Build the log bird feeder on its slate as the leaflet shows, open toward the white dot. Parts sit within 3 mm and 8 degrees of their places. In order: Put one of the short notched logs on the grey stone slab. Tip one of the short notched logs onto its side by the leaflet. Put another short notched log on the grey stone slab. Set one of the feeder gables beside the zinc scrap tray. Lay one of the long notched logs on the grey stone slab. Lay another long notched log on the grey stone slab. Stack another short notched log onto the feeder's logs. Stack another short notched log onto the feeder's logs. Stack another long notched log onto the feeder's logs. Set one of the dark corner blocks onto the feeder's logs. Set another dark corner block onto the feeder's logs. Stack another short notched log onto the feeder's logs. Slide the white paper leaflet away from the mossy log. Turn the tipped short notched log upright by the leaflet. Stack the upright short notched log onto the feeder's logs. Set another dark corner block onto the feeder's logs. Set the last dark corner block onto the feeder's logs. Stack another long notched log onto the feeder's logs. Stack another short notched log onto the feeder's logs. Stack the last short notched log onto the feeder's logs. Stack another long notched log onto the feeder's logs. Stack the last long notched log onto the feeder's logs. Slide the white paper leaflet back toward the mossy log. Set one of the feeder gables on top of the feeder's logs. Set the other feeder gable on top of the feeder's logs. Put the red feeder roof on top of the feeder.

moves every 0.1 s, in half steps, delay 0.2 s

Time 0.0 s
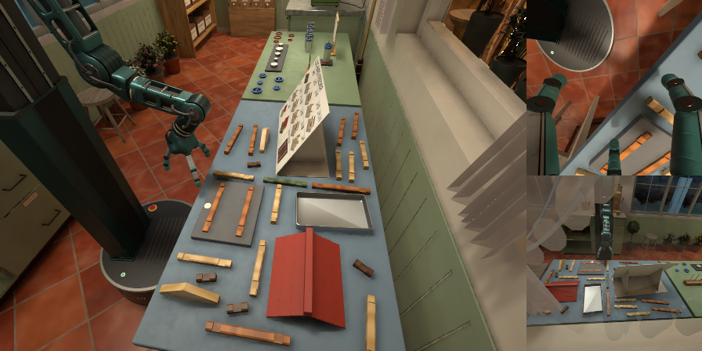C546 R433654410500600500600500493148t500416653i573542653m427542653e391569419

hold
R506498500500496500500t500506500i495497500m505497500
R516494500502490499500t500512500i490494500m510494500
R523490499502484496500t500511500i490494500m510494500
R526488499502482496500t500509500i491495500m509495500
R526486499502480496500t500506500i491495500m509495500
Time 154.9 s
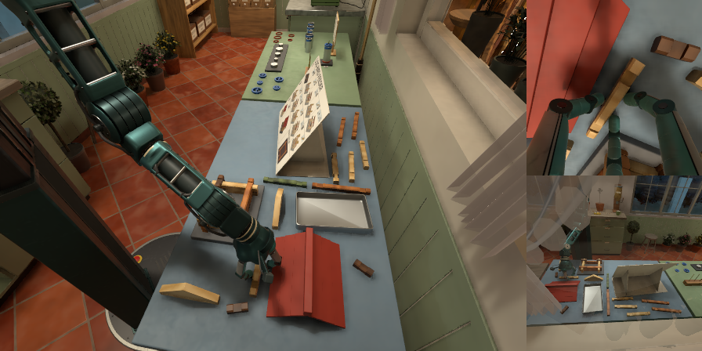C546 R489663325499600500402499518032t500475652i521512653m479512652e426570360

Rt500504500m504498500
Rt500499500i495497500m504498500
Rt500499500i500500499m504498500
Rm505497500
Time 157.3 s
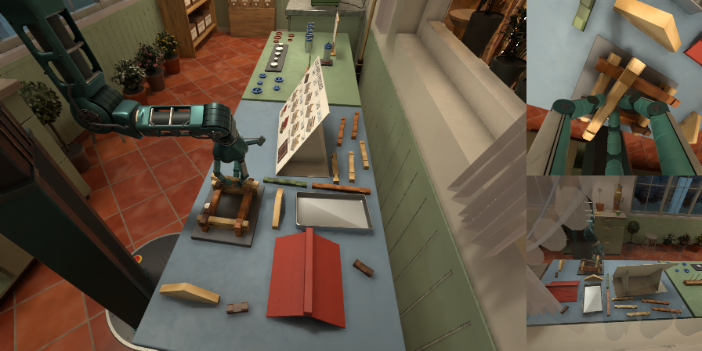C546 R472644386499599487482487403019t500477653i514508652m488507652e404577379

Ri500497500m501496499
R500500500i500497500m501496499
Ri500496499m501496499
Ri500496499m501496499
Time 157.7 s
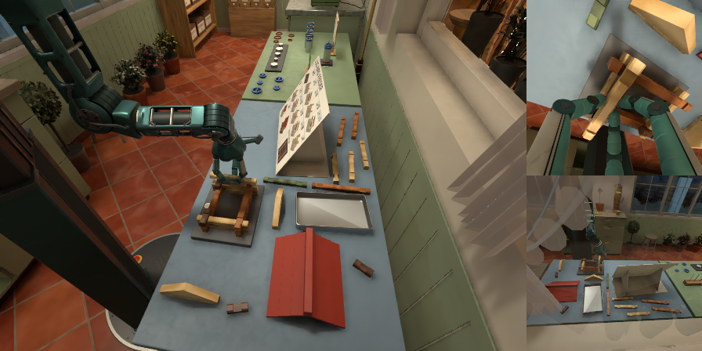C546 R471645388498599489482488402019t500477653i514508652m488507652e404577379

Ri500496499m501496499
Ri500497499m501496498
Ri500497499m501496498
Ri500497500m501496499
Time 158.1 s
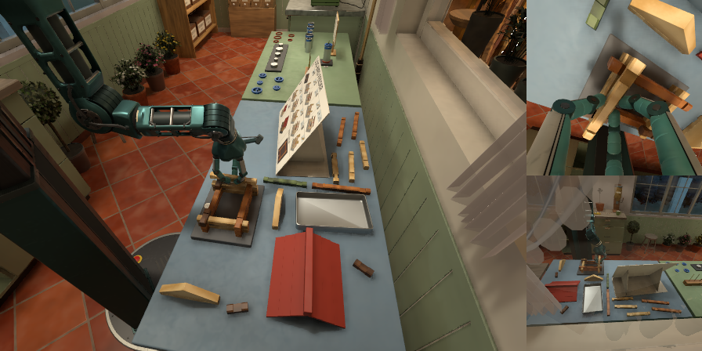C546 R471645388498599489482489402019t500477653i514508651m488507652e404577379

Ri500497499m501496499
Ri500497499m501496499
R503504500496496498500i500497499m501496499
R503508500495492497500i500497500m501496499
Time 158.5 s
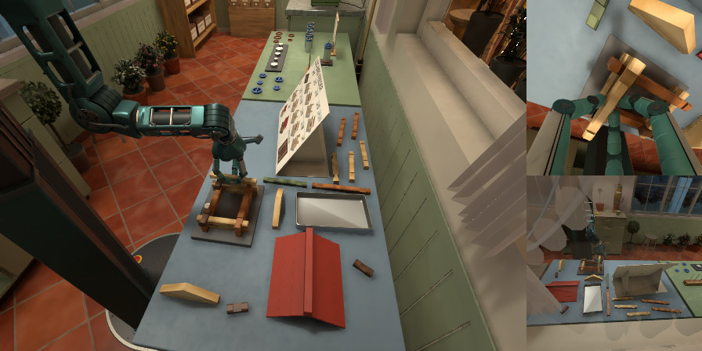C546 R471645388498599489482489402019t500477653i514508651m488507652e404577379

R501510502496492495500i500497500m501496499
R500510500i500497500m501496499
R499508498i500497500m501496499
R500504500i500497499m501496499
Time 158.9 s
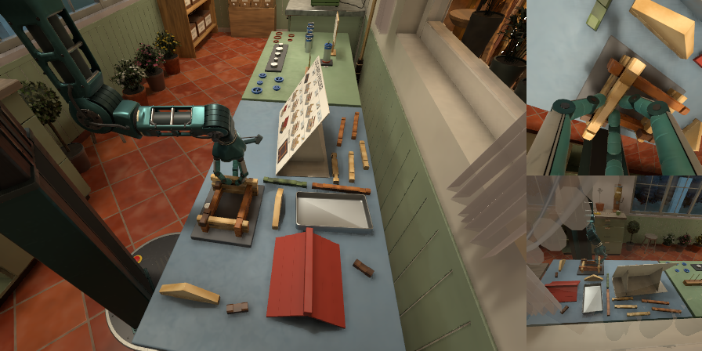C546 R472647388501599486486486402019t500477653i514508652m488507652e403577379

R503502500i500496499m501496499
Ri500496499m501496499
R500500503500498500500i500497500m501496499
R495500504i500497500m501496499
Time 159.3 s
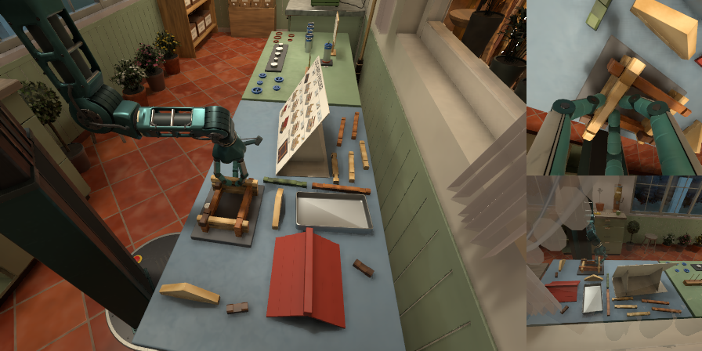C546 R472648387501599486486486402019t500477653i514508652m488507652e404577379

R498500504500502500500i500497499m501496499
R503502503500506500500i500496499m501496499
R503502500500502500500i500497499m501496499
R500504500500496500500i500497499m501496498
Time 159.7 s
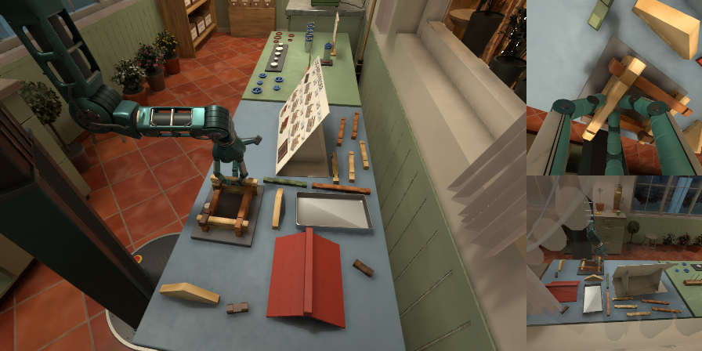C546 R472648388501599486485486402019t500477653i514508652m488507652e404577379

R500504497i500497499m501496498
R499504496500500500500i500497500m501496499
Ri500497499m501496499
R499502498i500497499m501496499
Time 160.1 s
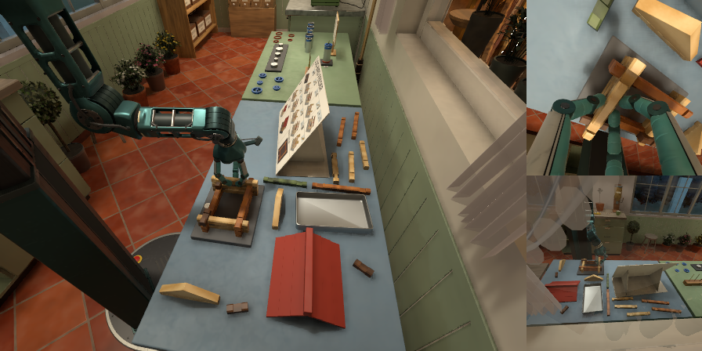C546 R472648388501599486486486402019t500477653i514508651m488507652e404577379

Ri500497499m501496499
Ri500497500m501496499
Ri500497500m501496499
Ri500497500m501496499
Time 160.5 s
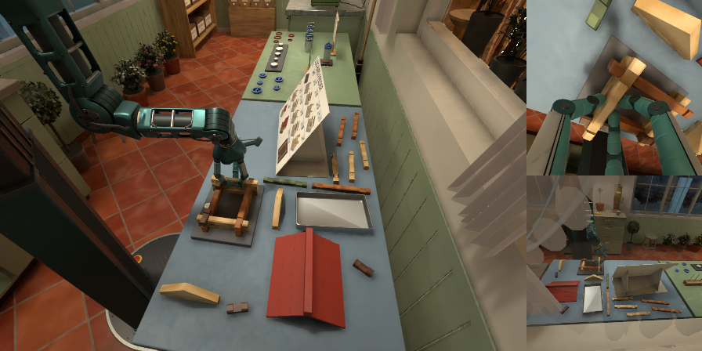C546 R472649388501599486486486402019t500477653i514508651m488507652e404577379

R498500501t500505498i500497499m501497499
Rt500502500i500499500m500499500
Rt500499500i501500500m499500500
Rt500499500i501501500m499501500
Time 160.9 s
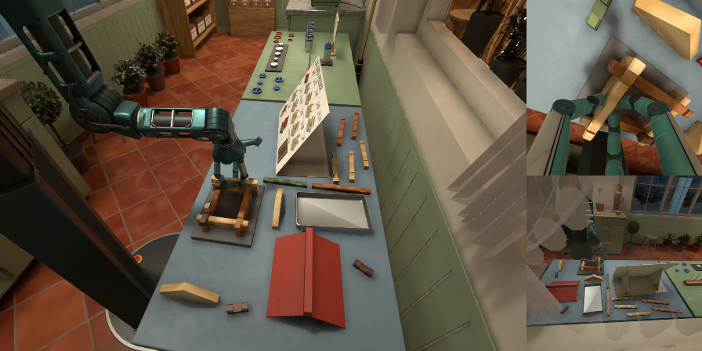C546 R472648388501599486486486402020t500476653i514508651m488507652e404577379

Rt500498500i502501500m498501500
Rt500498500i503502500m497502500
hold
hold
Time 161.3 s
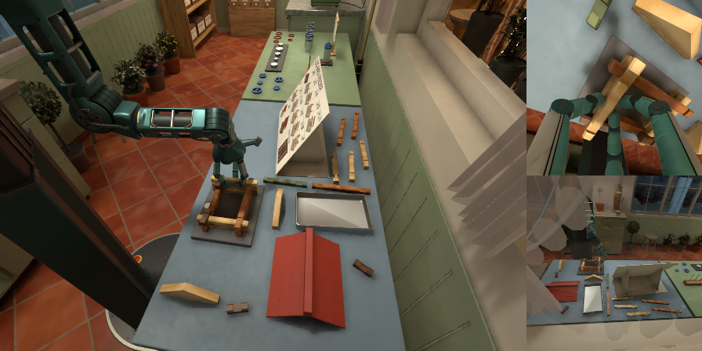C546 R472649388501599486486486402024t500474653i516509652m486508652e404577379

R500496500i502501500m498501500
R501480502t500495499i507504500m490506500
R502464506499496498500t500500499i504502500m494504500
R506456519499480490500t500500499i505503501m494504501
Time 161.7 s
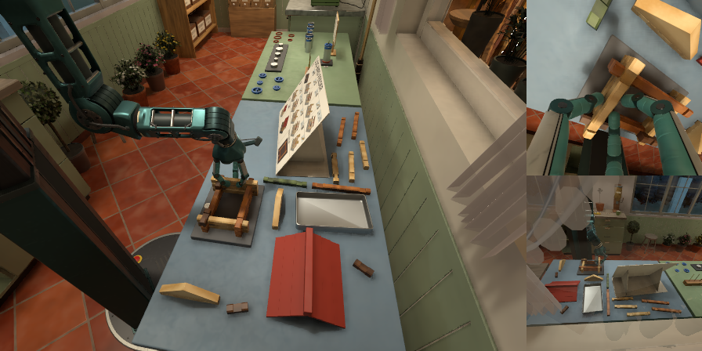C546 R472647388501599486486486402031t500472653i520511652m482510652e403577379

R509454532501460483500t500501500
R512458545502440477500
R514464551502430472500
R514468554501424470500
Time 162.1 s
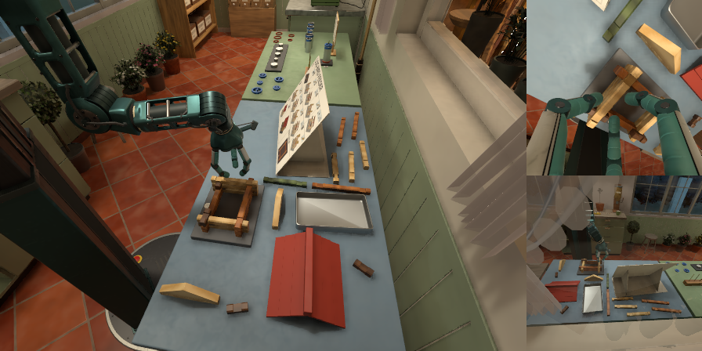C546 R474638394516598489511487402039t500472652i524514652m476514653e401577379

R514472551501422470500
R515476548499422472500
R513478546499422472500
R515478545497422471500
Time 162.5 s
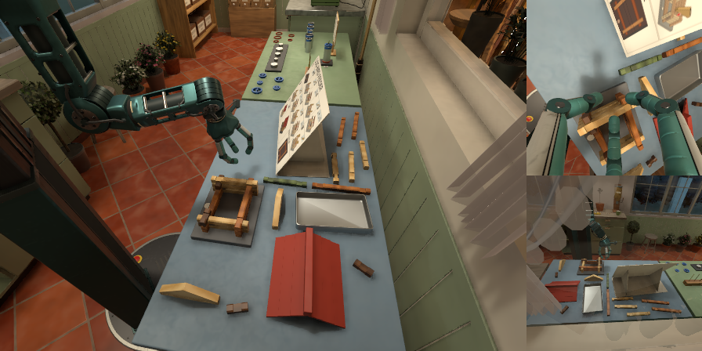C546 R477631405539592505559479422040t500472652i524514652m476514653e400577379

R515478545495422473500
R515478545494424471500
R515478545494422471500
R513478544491422471500
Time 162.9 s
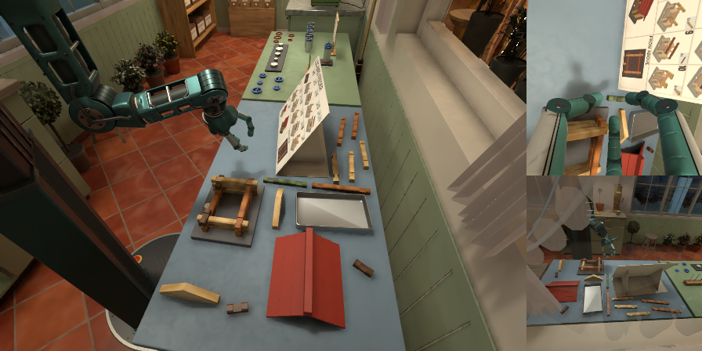C546 R481626415549583527585462465040t500472652i524514652m476514653e403577380

R513478544489422472500
R513478544489422472500
R513478544489422472500
R513478544489424472500
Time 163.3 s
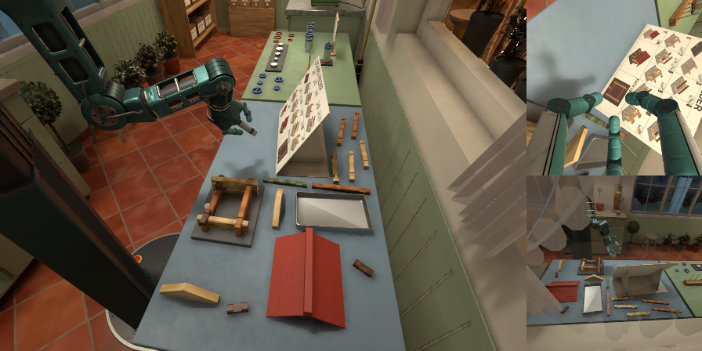C546 R483622425543576549581443517040t500472652i524514652m476514653e410576382

R513476544488424471500
R515476542487422472500
R513476544488422473500
R513476544489422475500
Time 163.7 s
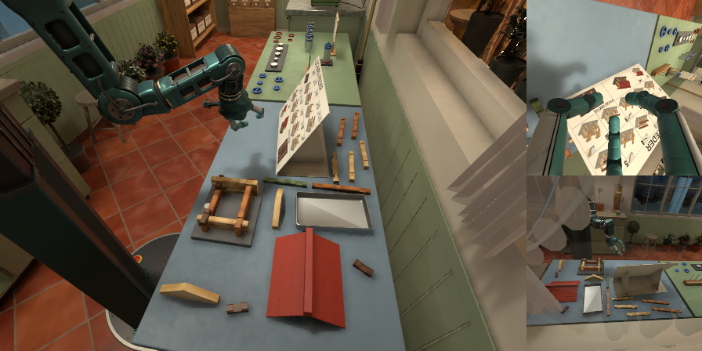C546 R486617435526573563545433559040t500472652i524514652m476514653e418575386

R513474544489422475500
R515474545488420476500
R513474546488420476500
R513472546489420478500
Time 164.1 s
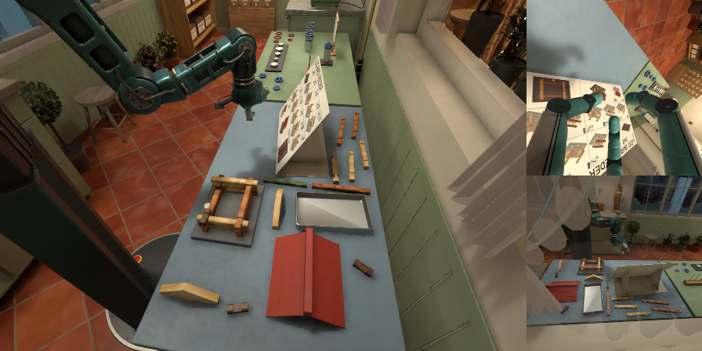C546 R488612444502576565493435576040t500472652i524514652m476514653e427571392

R513472549489420481500
R514470551487420482500
R514470551487422482500
R515468555487420482500
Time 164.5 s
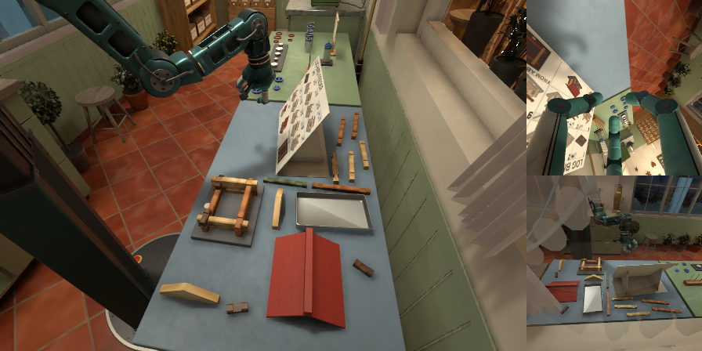C546 R490606454478582552442446561040t500472652i524514652m476514653e437564402

R514466559484422482500
R515460564482422481500
R516458568479424481500
R518454577478428480500
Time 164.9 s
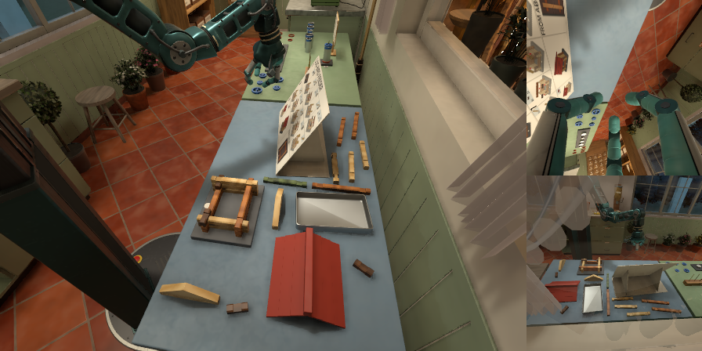C546 R493599465466591525411460523040t500472652i524514652m476514653e446553415

R518452579479438478500
R513456568486458483500
R510466552492476488500
R506480529
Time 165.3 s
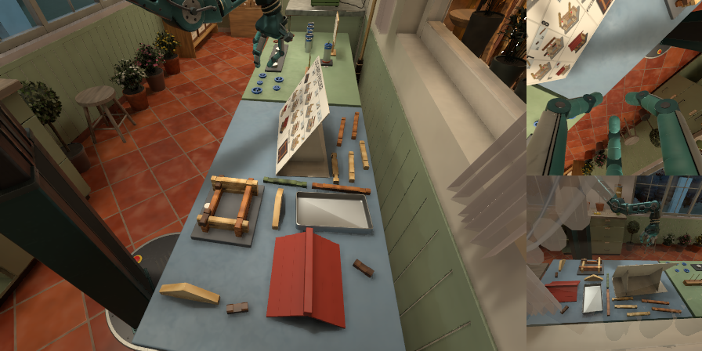C546 R497590480473596497405473486040t500472652i524514652m476514653e450536432

R505488512500498497500
R503496503
R501498502500500500500
hold
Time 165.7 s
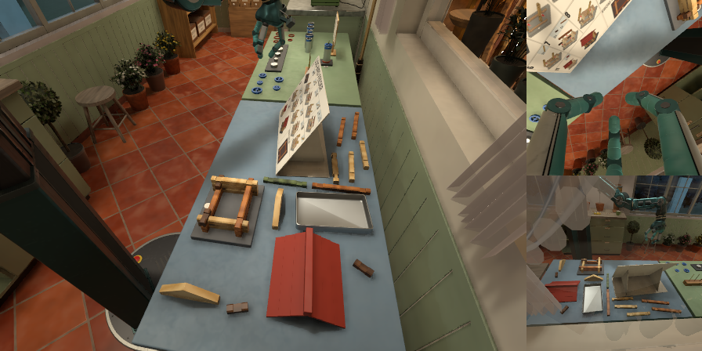C546 R498587484476597495405476482040t500472652i524514652m476514653e450531435

hold
B501500499
B507500490
B519500473
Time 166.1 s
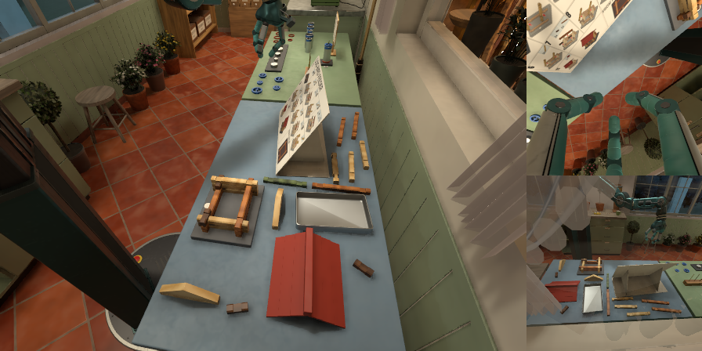C546 R498587484476597495405476482040t500472652i524514652m476514653e450530435

B532499456
R513508502 B542498445
R514508501 B545498440
R510504499 B543498442
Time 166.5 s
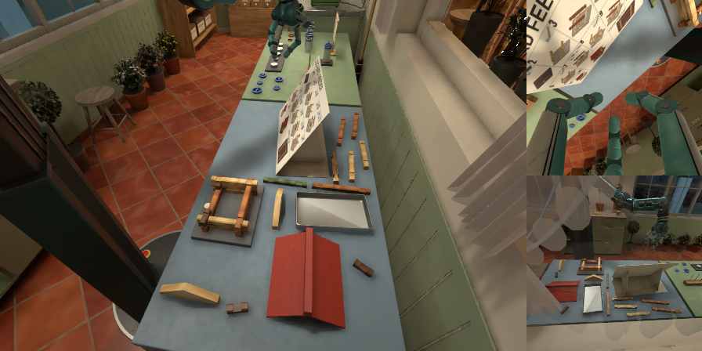C546 R520586476476597498403476493040t500472652i524514652m476514653e468530433

B536498451
B525499466
R487492498 B511500486
R487494503
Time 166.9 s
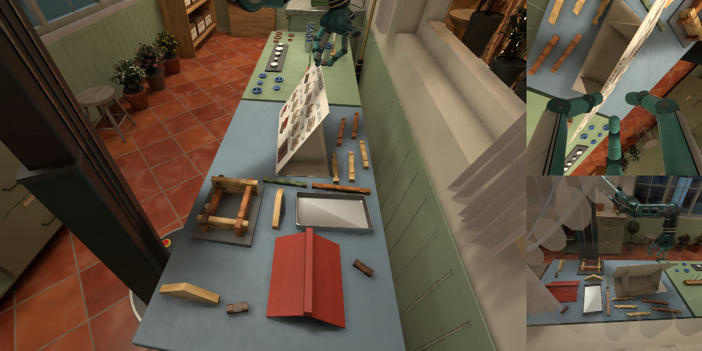C546 R550587463475597502404475508040t500472652i524514652m476514653e490530428

hold
hold
hold
hold
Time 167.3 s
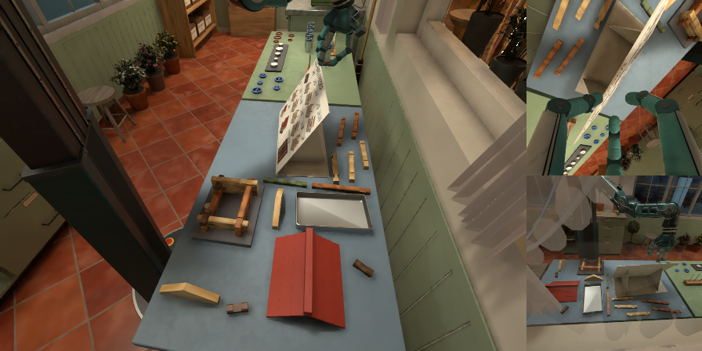C546 R548586463476597501403476508040t500472652i524514652m476514653e490530428

hold
hold
hold
hold
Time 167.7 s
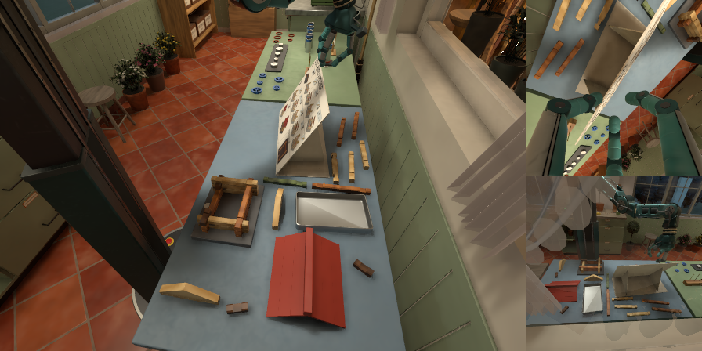C546 R549587463475597502403475508040t500472652i524514652m476514653e490530428

hold
R503518495
R502532490
R502536490
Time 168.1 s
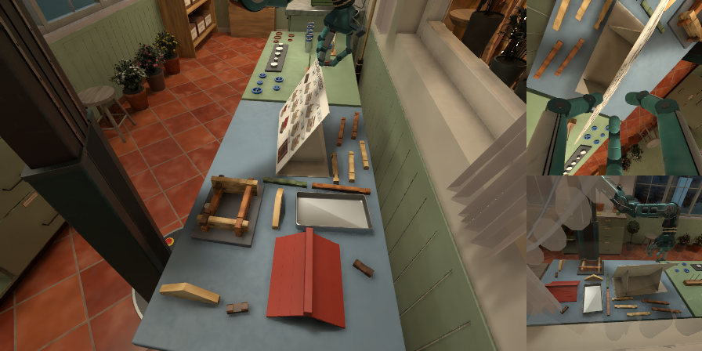C546 R549588463476597502403476508040t500472652i524514652m476514653e490530428

R502528493
R499518496
hold
hold
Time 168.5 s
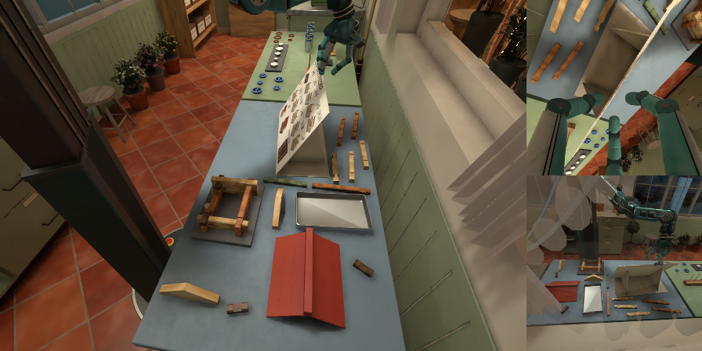C546 R549594461475597501403475508040t500472652i524514652m476514653e490532427

hold
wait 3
R500508500t500501500i499499500m502499499
R497518500t500505498i493496497m508495497
R494526500t500502500i498499500m502499500
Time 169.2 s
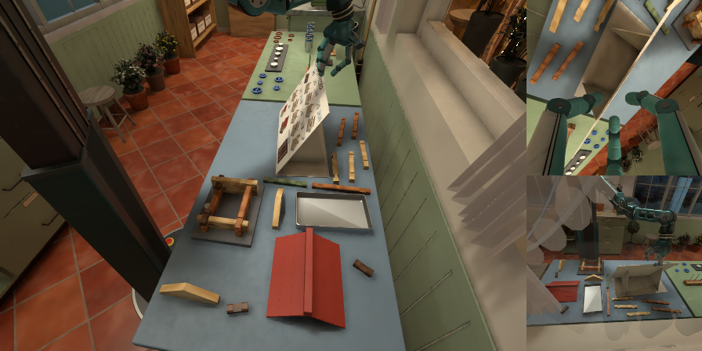C546 R549595461476597502403475508039t500472652i524514652m476514653e490532427

R493530501t500504501i497498501m503498501
R491530502m502499501
R493526501502500499500t500504500i496498500m504498500
R493520501t500504499m502499499
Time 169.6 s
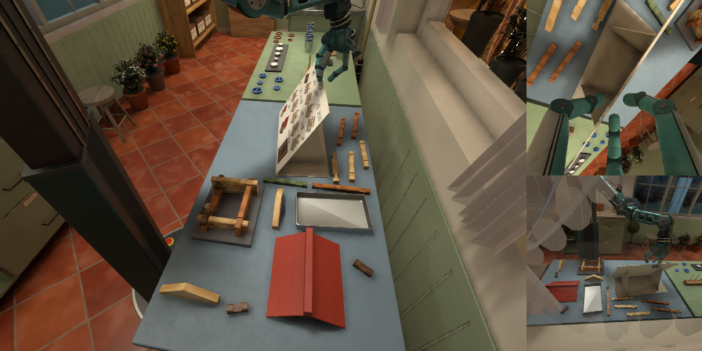C546 R548600461475597501403475508030t500476653i520512653m481511653e489533427

R496514501t500507497i491495496m508495496
R498510501t500502500i498499500m501499500
Rt500503501i497499501m502499501
hold
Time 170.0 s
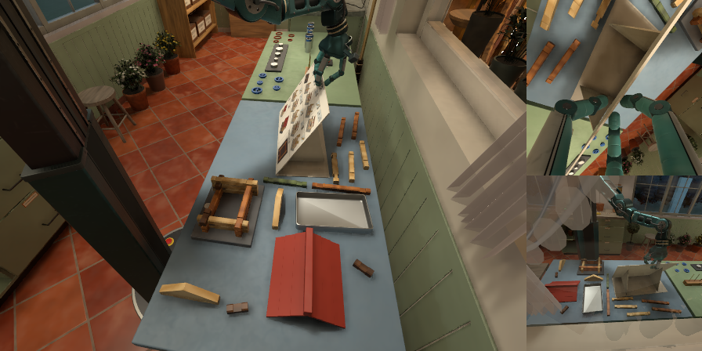C546 R547604461476597502403476508017t500482651i514508651m486508650e488535427

Rt500504498i494497497m505497497
Rt500512494i484491491m515491492
Rt500519490i475486483m524486484
Rt500521488i474485480m526485481
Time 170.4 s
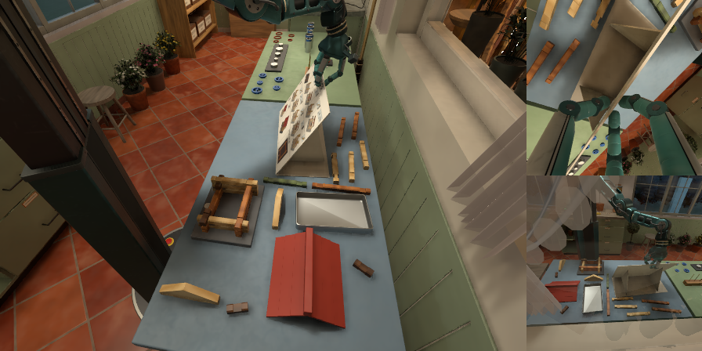C546 R547604461476597502403476508007t500487650i510506650m490506649e488535427

Rt500521487
Rt500522487
hold
R500500500500500500500
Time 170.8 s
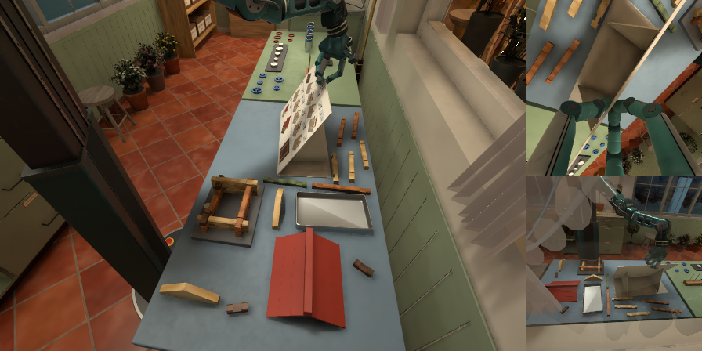C546 R547604461475597502403475508000t500487650i506503648m495503648e488535427

hold
hold
R500502500
hold
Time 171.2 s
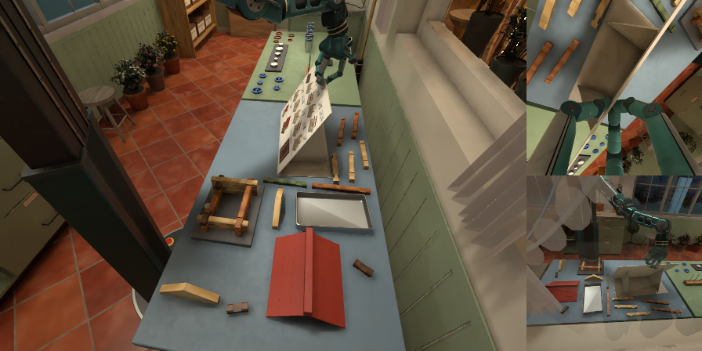C546 R547604461475597502403475508000t500487650i506503648m495503648e489534427

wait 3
R493500501499500496500
R487498500499500493500
R479492503499500490500
R469488503497500487500
R456484503497500481500
